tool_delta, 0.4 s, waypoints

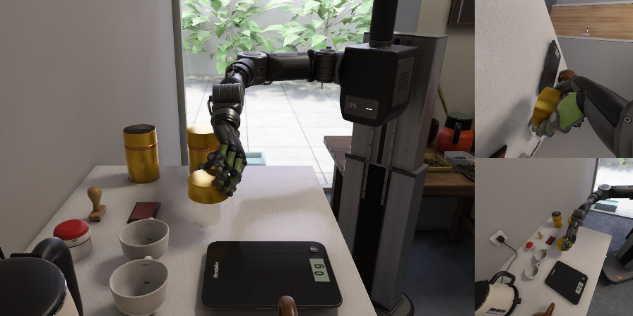R -49 355 723, -58 65 -49, 66 2 -75, 80, tips 16 2 114, 25 97 111, 6 98 114, -11 94 112, -29 91 94. Camera 453, 0 39 92, 100 0 0

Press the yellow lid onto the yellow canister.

R456372437524506510485t503534498i499487503m500486500r501499500l500501500
